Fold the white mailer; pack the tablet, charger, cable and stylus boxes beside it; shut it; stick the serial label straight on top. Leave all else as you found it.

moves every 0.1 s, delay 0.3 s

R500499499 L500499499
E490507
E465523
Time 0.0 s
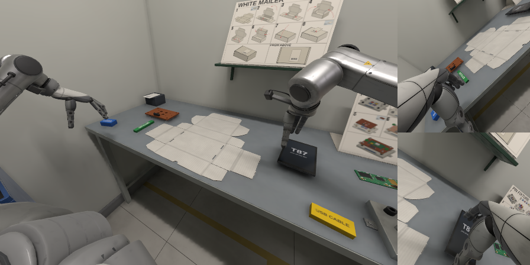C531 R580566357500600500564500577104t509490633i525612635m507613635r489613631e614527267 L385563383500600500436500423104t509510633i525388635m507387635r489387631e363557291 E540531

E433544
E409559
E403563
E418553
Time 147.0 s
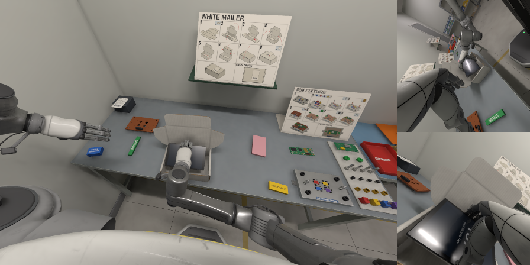C551 R483661343505591540510460591104t508486631i525620630m506620631r489619629e557637263 L393610337501588547400500503104t509510633i525389635m507387635r489387632e357508252 E510550

R501521498488500501500t495536501
R501518498489500501500t495536501e496497507
R500515498491500501500t495536501e500495512
R501511499494500501500t495536501e501496512
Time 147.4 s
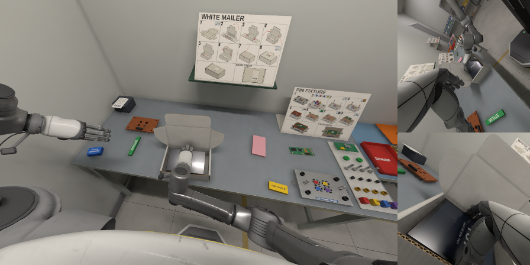C551 R483674342503597524510476596104t508486631i525620630m506620631r489619629e556638263 L393610337501588547400500503104t509510633i525389635m507387635r489387632e356508252 E510550

R502505499497500500500t495536501r501481505e501497507
Rt495536501
Rt495536501
R501500499t495536501
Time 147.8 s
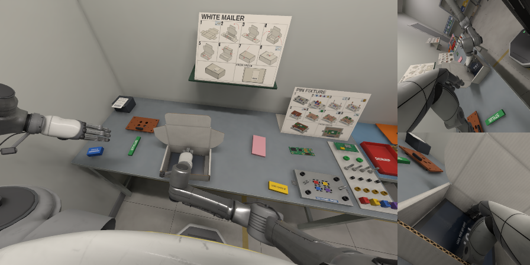C551 R482679342501599515510485598104t508486631i525620630m506620631r489619629e557636266 L393610337501588547400500503104t509510633i525389635m507387635r489387632e357508252 E510550

Rt495536501r500482504
Rt495536501
Rt495531502i500480505m500486502r500485504
Rt498513502i500492503m500494501r500494502
Rt500499500i500501500m500501500r501500500
R501500499r500500499
R501500499t500499499i500500499m500501499r500500499
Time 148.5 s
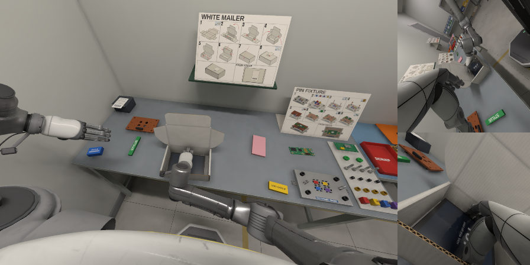C551 R482679342502599514511486598104t508486631i525620630m507620631r489620629e556636267 L393610337501588547400500503104t509510633i525389635m507387635r489387632e357508252 E510550

Ri500501499r500501499
Rt500498498i500503498m500504497r500503499
Rt499491495i500506495m500508494r500506496
Rt499488494i500506496m500511493r500507494
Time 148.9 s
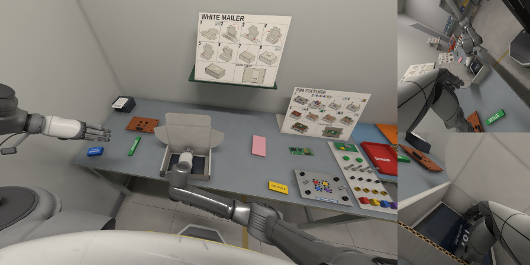C551 R482679342502599514511486598104t508485630i525621629m507620631r489620628e556636266 L393610337501588547400500503104t509510633i525389635m507387635r489387632e357508252 E510550

Rt498486493m500513493
Rt498485493m499514494r500502498
Rt498483492m499514494
Rt498482491i499502499m499514494
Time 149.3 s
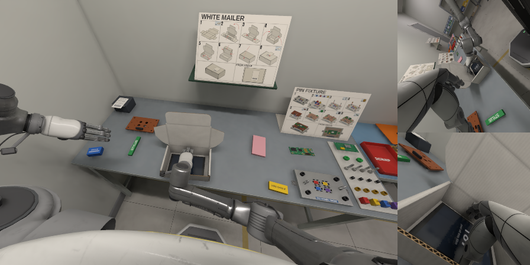C551 R483679342502599514511486599104t508484629i525626625m507620628r489627623e556636266 L393610337501588547400500503104t509510633i525389635m507387635r489387632e357508252 E510550

Rt498481490m499515494
Rt498486493i500500501m500509498
Rt500511504i500498501m500505499r500497502
Rt501514504m500503499r500495503
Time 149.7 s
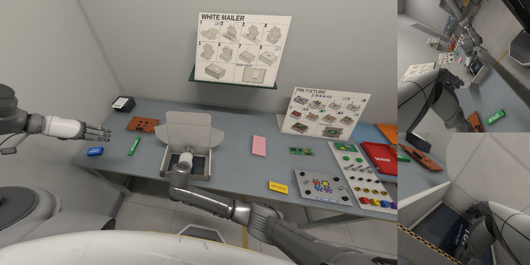C551 R482679342502599514510486598104t508484631i525627625m506622627r489628622e557636266 L393610337501588547400500503104t509510633i525389635m507387635r489387632e357508252 E510550

Rt500508502i500497501m500502499r500495503
Rt500513503i500498501
Rt500513503i500498501m500499501
Rt500514504i500498501
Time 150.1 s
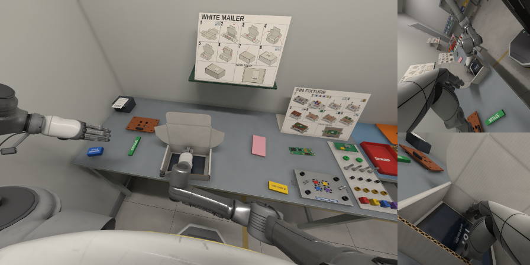C551 R482679342502599514510486598104t509489633i525625626m506625626r489624625e557636267 L393610337501588547400500503104t509510633i525389635m507387635r489387632e356508253 E510550

Rt500512503
R501496500t500511502m500499500
R501490500t500510502
R501478500t499505501
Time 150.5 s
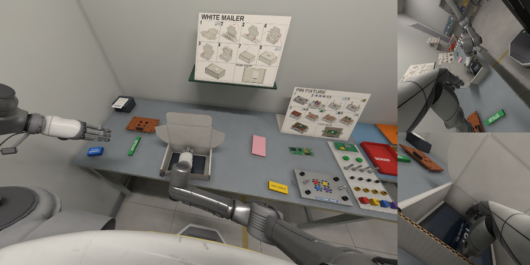C551 R482679342502599513510486599104t509493634i524623627m506625627r489622626e556636267 L393610338501588547400500503104t509510633i525389635m507387635r489387632e356508253 E510550

R501467499t498501500
R500462497t498501500e497496509
R500461496500500500500t498487497i500504499m500502500e497495511
R500461493i500501501m500499502r500497502e500492516
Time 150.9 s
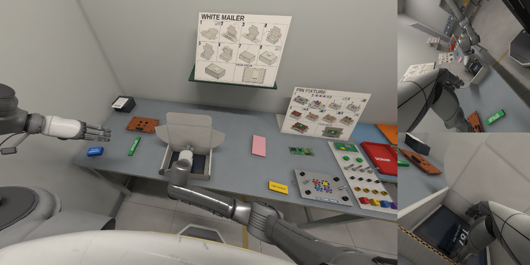C551 R483672342502599514510486598104t511502636i525622628m506624627r489622626e557636267 L393610337501588547400500503104t509510633i525389635m507387635r489387632e356508252 E510550

R500463490i500496504m500495505r500493504e501490518
R500476491i500491506m500491506r500496503e499494512
R500491495i500492505m500490506r500496503e497498505
Ri500493504m500495503r500496502
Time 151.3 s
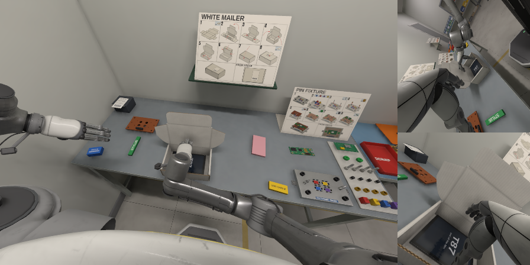C551 R482655340501599515510485598104t509491633i525624628m506624628r489621627e557634271 L393610337501588547400500503104t509510633i525389635m507387635r489387632e357508252 E510550

Rt500502501i500496502m500500499
Rt500507502i500495502m500500499
Rt499500500i500499500
Rt500502500i500498500m500498501 L495497502500497499500t501495501i500501500m500503500r500502500
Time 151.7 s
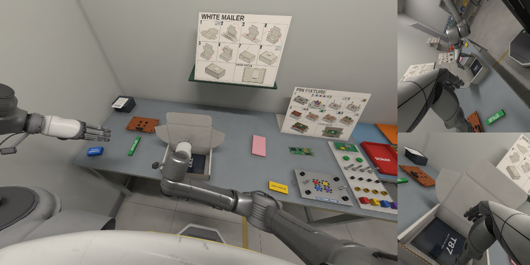C551 R482651338502599514510486598104t509490633i525614634m506614635r489614631e557632274 L393610337501588547400500503104t509510633i525389635m507387635r489387632e357508252 E510550

Rt500496499i500501500m500498502 L475494514498489497500t501493501i500505500m500506500r500506500
Rt500498499 L457491524496481496500t501494500i500507500r500509500
L451491528495477495500t501496500i500504499m500505500r500504500
L452494529495476494500t501497500i500500498m500505500r500504500
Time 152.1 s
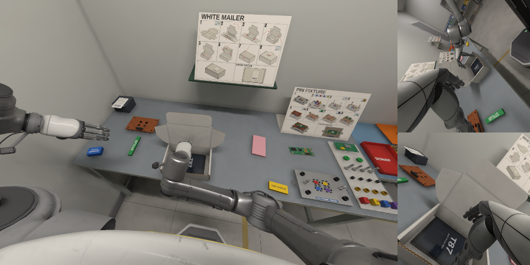C551 R482651338502599514510486598103t509493634i524611635m506614634r489613631e556632274 L390609339501589547400501499101t509507634i525392636m507389635r489388632e356508252 E510550

L457502526495474494500i500499499
L462512522494471494500t500497500m500501500
L470522518494470494500t500492501i500504501m500502501
L477531514494470494500t500501500i500501500m500501500
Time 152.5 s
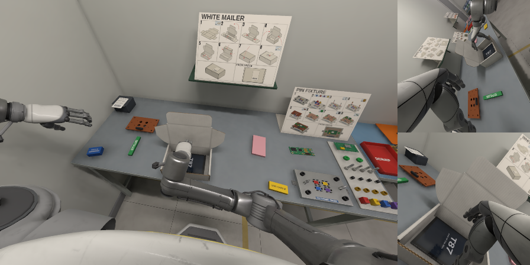C551 R482651338502599514510486598104t509491633i524612635m506613636r489613631e557632274 L369607351494592538407509465088t510501634i524397636m507396635r489396632e356510256 E510550

L482536511495470494500t500502500
L486535508495473495500
L492524504497482497500
L498512501499490499500
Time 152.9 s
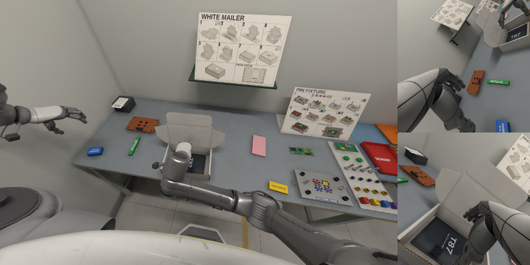C551 R482651338502599514510486598104t509491633i524612635m506613636r489613631e557632274 L355619359490597524433511427084t511498634i524399636m507398635r489397632e355516263 E510550

L500508499499493500500
L499508499499494499500
L498508501500494499500
L497509501499494500500
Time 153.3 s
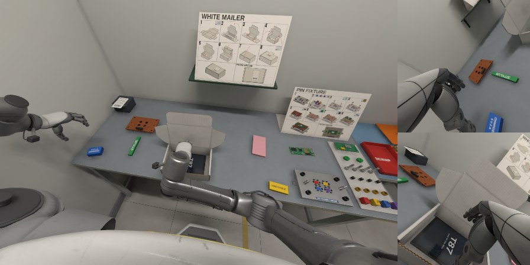C551 R482651338502599514510486598104t509491633i524612635m506613636r489613631e557632274 L352629360490598516454510412086t510500634i524398635m507398635r489397632e354521268 E510550

L499508501499494499500
L502508501499494498500e502503511
L501508500499494499500e505498516
L499512503499490499500e509497529
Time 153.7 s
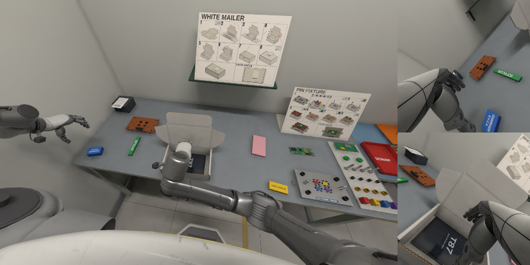C551 R482651338502599514510486598104t509491633i524612635m506613636r489613631e557632274 L350633361491599514462509408086t510500634i524398635m507398635r489397632e354523270 E510550

L493526504496482497500e515500545
L489535506494475495500e519508555
L486541507494472494500e522517557
L488538505495474495500e522522551
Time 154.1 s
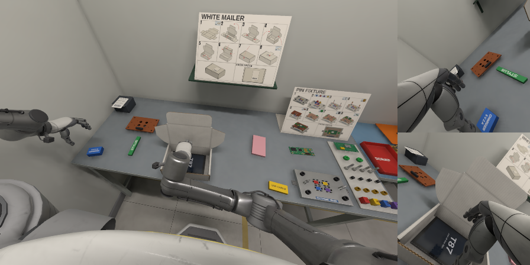C551 R482651338502599514510486598104t509491633i524612635m506613636r489613631e557632274 L349639363493599511476509403086t510500634i524398635m507398635r489397632e356523278 E510550

L494522501497485498500
hold
hold
L502499497
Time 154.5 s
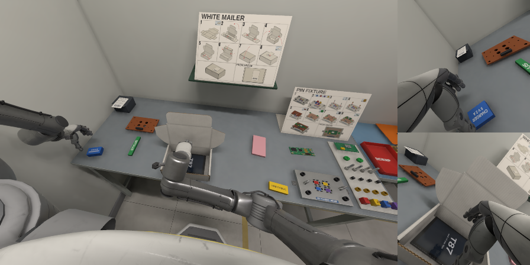C551 R482652338502599514510486598104t509491633i524612635m506613636r489613631e557632273 L344656365500600501513501401086t510500634i524398635m507398635r489397632e364528299 E510550

hold
hold
hold
hold
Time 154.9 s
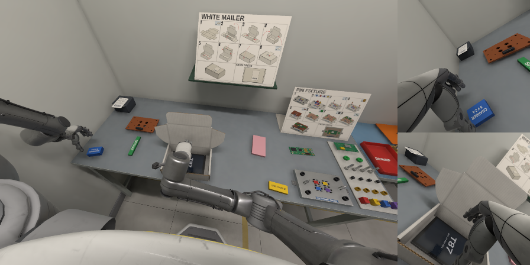C551 R482651338502599514510486598104t509491633i524612635m506613636r489613631e557632274 L344656365500600501515501401086t510500634i524398635m507398635r489397632e365529302 E510550

L502497499
hold
L502498499
hold
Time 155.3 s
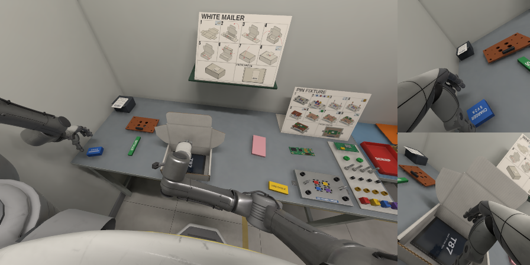C551 R482651338502599514510486598104t509491633i524612635m506613636r489613631e557632274 L344656365499600500515500401086t510500634i524398635m507398635r489397632e366529302 E510550

hold
L502519498t500499500i500502500m500503500r500502500
L503539497t501497500i500505500m500505500r500504500
L502547497500499500500m500505500r500504500
L501545498t501497500i500505500m500505500r500504500
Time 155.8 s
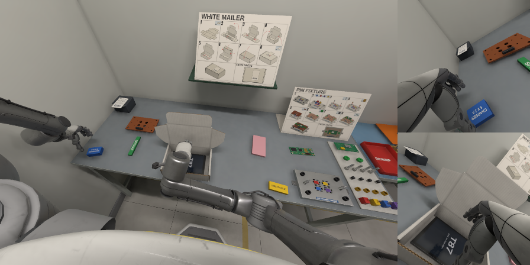C551 R482651338502599514510486598104t509491633i524612635m506613636r489613631e557632274 L344657365499600501515501401086t510500634i524398635m507398635r489397632e366529302 E510550

L501532498t501497500i500505500m500505500r500504500
L501516497t501497500i500505500m500505500r500505500
L502505498t501497500i500505500m500505500r500505500
L501500498t501496500i500505500m500505500r500505500
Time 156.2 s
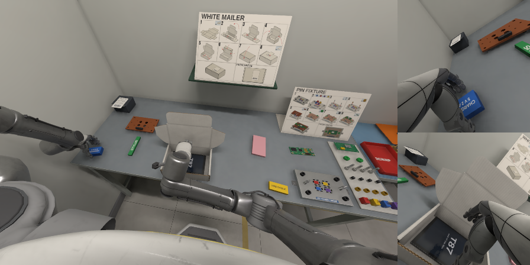C551 R482651338502599514510486598104t509491633i524612635m506613636r489613631e557632273 L345677364500600499515499401075t511496634i524404635m507405635r489402632e367546306 E510550

L501499499500500500500t501496500i501505500m500505500r500505500
Lt501496500i501505500m500505500r500505500
Lt501496500i500505500m500505500r500505500
Lt501496500i500505500m500505500r500505500
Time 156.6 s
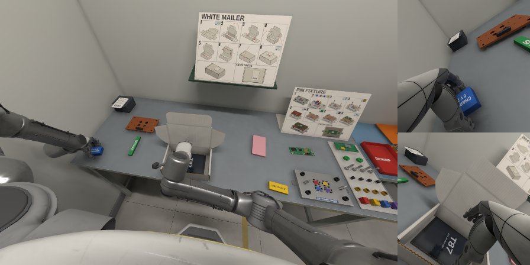C551 R482651338502599514510486598104t509491633i524612635m506613636r489613631e557632274 L345680364500600500515500401064t512492634i524411635m507411635r489409631e367551307 E510550

Lt501495500i500505500m500505500r500505500
Lt501495500i500505500m500505500r500505500
Lt501495500i500505500m500505500r500505500
Lt501496500i500505500m500505500r500505500
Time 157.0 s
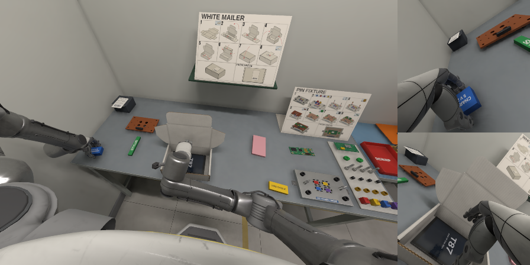C551 R482651338502599514510486598104t509491633i524612635m506613636r489613631e557632274 L345680364500600500515500401052t513486634i525418635m507418635r489416632e367551307 E510550

Lt500499500i500501500m500501500r500506500
Lt501490499i499505499m500502499r500506500
Lt502479496i499510497m500505498r500503499
Lt502472494i499513497m500507498r500504499
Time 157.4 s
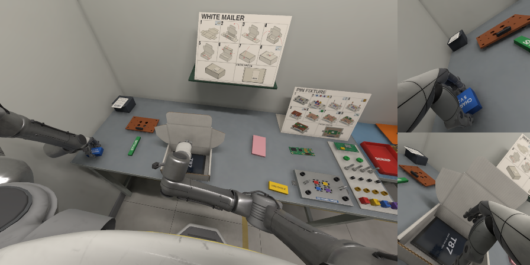C551 R482651338502599514510486598104t509491633i524612635m506613636r489613631e557632274 L345680364500600500515500401046t513484634i525422636m507422636r489422632e367551307 E510550

L501498499t502473494r500505499
L501497499t502473494i499515497m500508498r500504499
L501492499t502473494r500505499
L501485499t502473494
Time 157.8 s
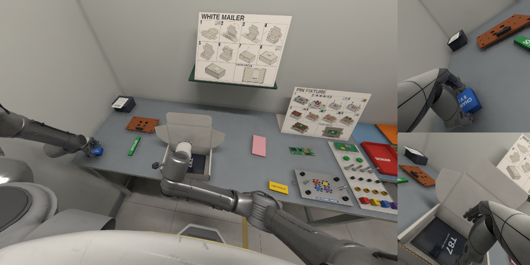C551 R482651338502599514510486598104t509491633i524612635m506613636r489613631e557632274 L345680364500600500515500401043t513481634i525423635m507422635r489422632e367551307 E510550

L501473500t502473494
L501462500t502473494
L501453499t502473494
L501453498t502473494
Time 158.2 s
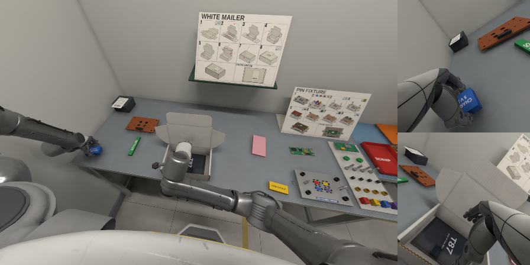C551 R482651338502599514510486598104t509491633i524612635m506613636r489613631e557632273 L345676364500600500515500401043t513482634i525423635m507423635r489423632e367548306 E510550

L501469498t502473494
Lt502473494
L501498500t502473494
Lt502473494m499508498
